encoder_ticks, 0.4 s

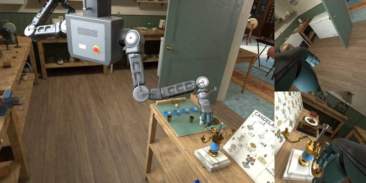R joints -23 17 74 102 -12 -101 80, -9 -758 196, 0 -9 -100, -88 -47 4, 33, tips 15 23 124, 24 70 125, 7 70 125, -10 40 66. L joints -35 69 84 123 91 -102 13, 325 501 572, 0 0 -100, -100 0 0, 96, tips 15 12 123, 21 -106 124, 4 -106 125, -13 -107 122. Torso joints 561. Base. Camera -1062 -793 861, 81 37 -46, 44 -89 6
1788,2241,2887,3212,1912,894,2959,33,15,23,124,24,70,125,7,70,125,-10,40,66,1647,2835,3003,3451,3078,885,2194,96,15,12,123,21,-106,124,4,-106,125,-13,-107,122,561,0,0,2048

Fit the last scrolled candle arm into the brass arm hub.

1808,2247,2839,3310,1895,850,2962,33,15,23,124,24,70,125,7,71,124,-10,41,65,1647,2835,3003,3451,3078,885,2194,96,15,12,123,21,-106,124,4,-106,125,-13,-107,122,561,0,0,2048
